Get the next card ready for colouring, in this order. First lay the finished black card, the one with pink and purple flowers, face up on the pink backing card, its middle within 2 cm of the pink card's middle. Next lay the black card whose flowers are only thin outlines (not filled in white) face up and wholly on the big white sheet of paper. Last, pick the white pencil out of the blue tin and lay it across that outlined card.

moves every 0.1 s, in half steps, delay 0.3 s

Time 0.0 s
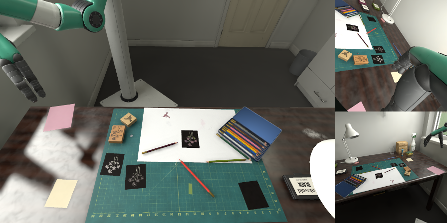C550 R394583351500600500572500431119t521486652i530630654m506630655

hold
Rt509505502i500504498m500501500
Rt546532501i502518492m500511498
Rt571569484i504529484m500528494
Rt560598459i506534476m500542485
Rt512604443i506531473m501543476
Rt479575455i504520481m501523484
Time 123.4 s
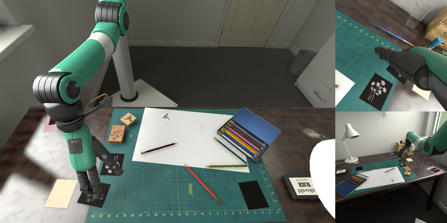C550 R449628309506595529504529404033t598590617i529659638m505627655

Rt485487496m500499493
Rt492499499i500497501
R498500497t496508500i500492502
R496502493498502501500t498515501i500489502
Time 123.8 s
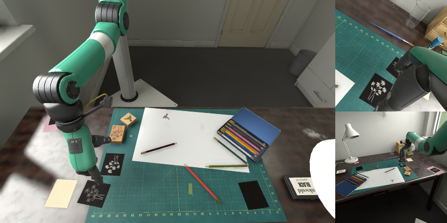C550 R449628309506595529504529404078t530493654i522629653m508555598

R493502488494504501500t499513500i500489500
R490504483492506502500t500511500i500489500
R487506477490508503500t500510499i500489500
R484506472489508504500t500507499i500487495
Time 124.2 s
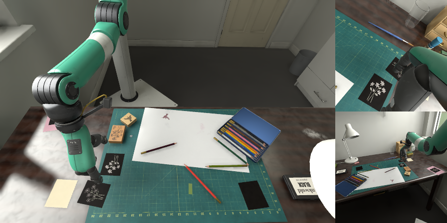C550 R449628308506596529504529404069t522498653i522621655m508554593

R482508469488510502500t500505496i500490492
R482508464486510503500t500505493i500496495
R482510464485510506500t500503499i499499501
R483512466485510506500t500506502i500494502m500500497
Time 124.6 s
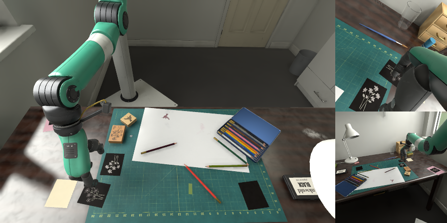C550 R446629303505597522498522402047t522512653i522605654m508554593

R484512468486510503500t500500499i500499498m501500500
R483512470487508505500t498500496m500500501
R486512476489506504500t499498496
R491512480490506503500t500499498
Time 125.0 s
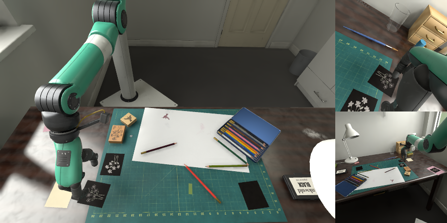C550 R442632295504599512490512401039t522517650i521599650m508554592

R492512486493504504500
R496512493495502503500
R498510497
R501510497
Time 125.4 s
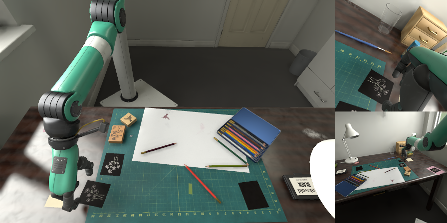C550 R438634289501600504484504401039t521517646i522600647m508554593

R502508499
R500508500
R498508501
R500506500
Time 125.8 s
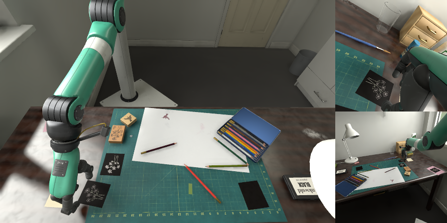C550 R438637287500600502483502401040t522517646i522600647m508554593

hold
R500500500
hold
hold
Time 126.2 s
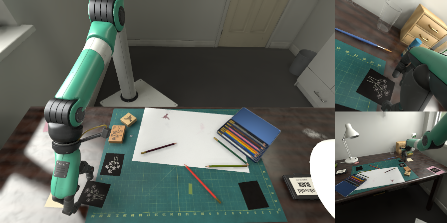C550 R438639287500600502483502401040t522517646i522600647m508554593

R500500500
hold
R500502500
R500508500
R501516502
R501518502
R500514500
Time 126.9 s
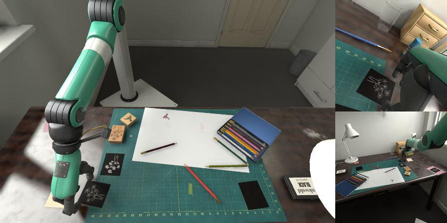C550 R438639287500600501483501401040t522517646i522600647m508554593

R499508498
hold
hold
R502508503i499503501
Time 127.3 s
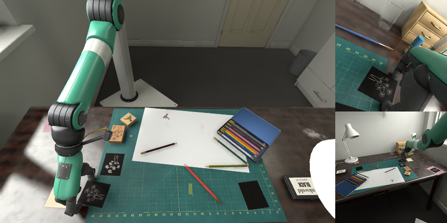C550 R438642287500600501483501401039t522516646i522598647m508554593

R502510503t501502497i500501498
R502514503t500503500i500499500m500500499
R502514503t501505499i501496499m500499496
Ri501496499
R501516506m501500496
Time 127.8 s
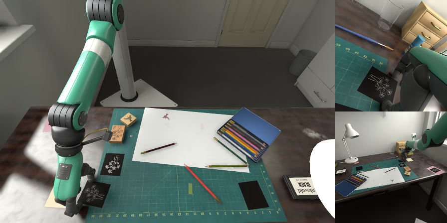C550 R438642287500600501483501401038t522518644i522598645m508554593

Rm501500496
Rt501504500m500500496
Rm500500496
hold
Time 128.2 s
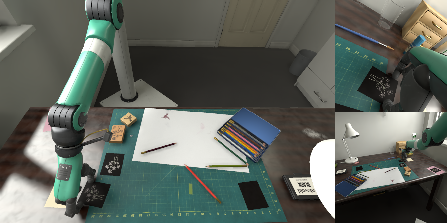C550 R438643287500600502483502401035t522519644i523594644m509554588

Rt501504499i500499499m500501497
hold
hold
Rt501503499m500501498
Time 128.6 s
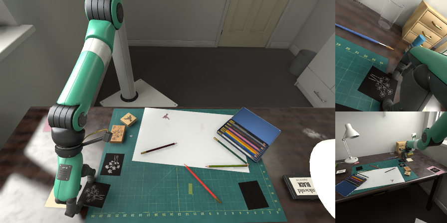C550 R438643287500600501483502401034t522519643i523594644m509554584

hold
hold
R500508504t501503499i500498499
R500504504
R502502503
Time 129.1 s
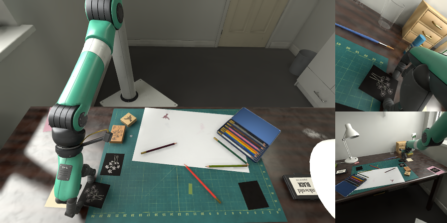C550 R438643287500600501483501401034t522520642i523594643m509555581

R501500502
R501498502
R500494500
R500492500
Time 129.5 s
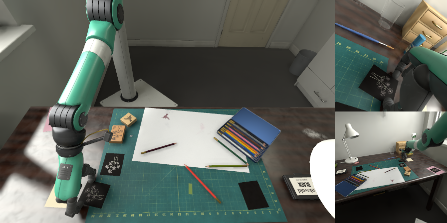C550 R438643287500600501483501401034t523521641i523594642m509556580

R500488500t500502499
R500484500
R500482500i500500499
R500480500t501498497i500502497m500499513
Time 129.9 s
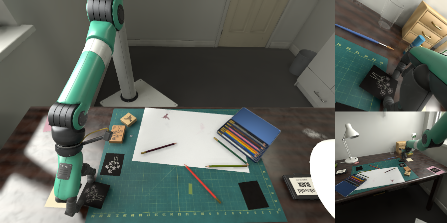C550 R438642288500600502483502401030t523523641i523592642m509556580

R500480500t501499497i500503500
R500486500t500501499i500500499m500500507
Rt500501496i500499497m500500502
Rt500501500i500498499m500500499
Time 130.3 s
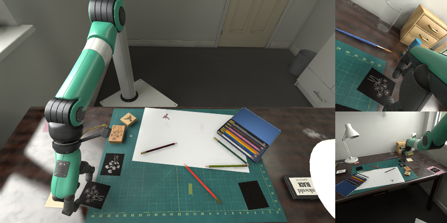C550 R438638287500600501483501401030t523523639i524593640m509554588

Rt500501499i500498499m500500496
R500500500t500497503i499504505m500500501
R497504499498500492500t499492509i498505509
R496506500498500485500t498491511
R493506499497500483500i499505506
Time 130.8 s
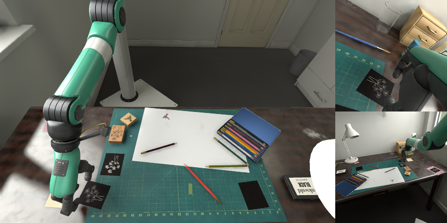C550 R438637288500600502483502401028t523524637i524592639m509554590

R493506499497500483500t497499503
R497506502498500488500t499498501
R498504501t501501498i500499498
R498506501i500498497
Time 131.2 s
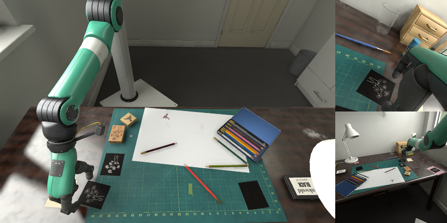C550 R438638287509600500483502401041t521515647i522599648m509554593

R500508500
R500510500
R500512500
R500512500
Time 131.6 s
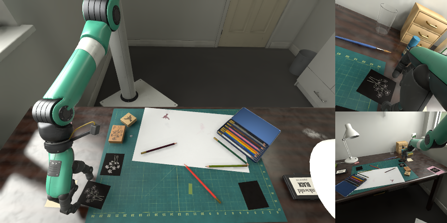C550 R437639287514599499483501401040t522516647i522600648m509554593

R500512500
hold
hold
R503506501500500509500
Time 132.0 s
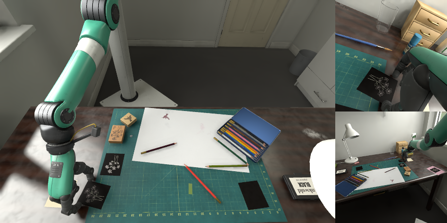C550 R437642287514599499483501401040t522516646i522599647m509554593

R503506501503500517500
R505506502504500519500
R504506502503500517500
R502506503501500511500i500501501
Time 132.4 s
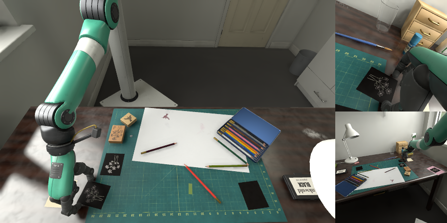C550 R437642287512599500483502401040t522516646i522599647m509554593

hold
hold
R502506503502500508500i499502501
R504506502504500516500
